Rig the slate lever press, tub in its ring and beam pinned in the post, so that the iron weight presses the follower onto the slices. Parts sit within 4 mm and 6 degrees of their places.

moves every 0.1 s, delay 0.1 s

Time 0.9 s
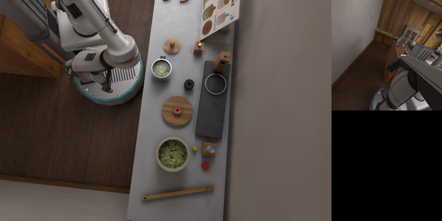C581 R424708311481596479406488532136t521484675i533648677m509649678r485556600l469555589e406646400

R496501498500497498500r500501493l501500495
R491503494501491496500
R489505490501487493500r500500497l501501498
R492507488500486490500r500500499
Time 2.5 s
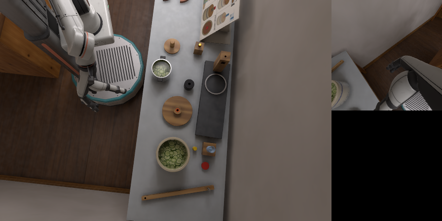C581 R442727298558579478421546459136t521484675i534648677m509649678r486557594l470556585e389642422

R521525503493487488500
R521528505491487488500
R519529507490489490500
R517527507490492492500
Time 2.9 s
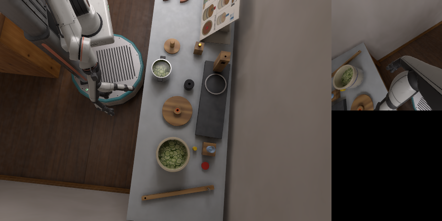C581 R451737299572567483438552442136t521484675i534648677m509649678r486557594l470556585e388643424

R516526507490493494500
R513522506490495496500
R510516505491498498500
R510514506492500499500
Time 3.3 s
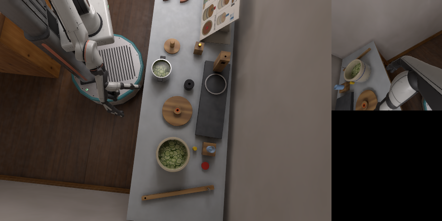C581 R458748301579558480448546428136t521484675i534648677m509649678r486557594l470556585e389642421

R512513506493499499500
R512511505493499499500
R509506504494501500500
R507505505495502501500
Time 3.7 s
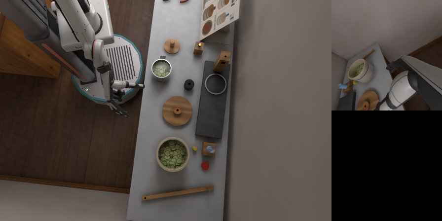C581 R463752303580555475449539423136t521484675i534648677m509649678r486557594l470556585e390642419

R506504505496503502500
R507505505496503502500
R508504505496502501500
R508503505496502501500
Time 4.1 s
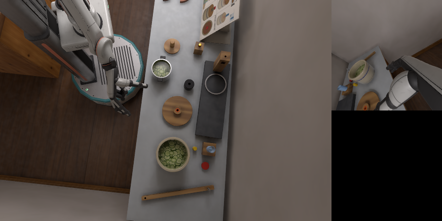C581 R466754304577555468445532423136t521484675i534648677m509649678r486557594l470556585e391642417

R510503507496503501500
R516502512495504502500
R520501518494506503500
R521501524494507504500
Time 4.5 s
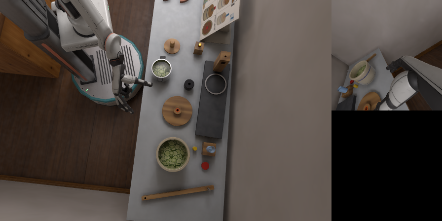C581 R471755308573555460440525424136t521484675i534648677m509649678r486557594l470556585e393643416

R522502533496507505500
R522502539497507505500
R520503545498507506500
R517505551500506506500
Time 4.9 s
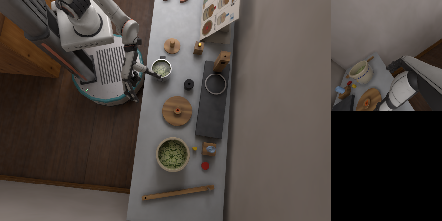C581 R480756325561559447428513432136t521484675i534648677m509649678r486557594l470556585e400643415

R513506553502504506500
R509506553502503507500
R506506555503502507500
R505507554504501507500
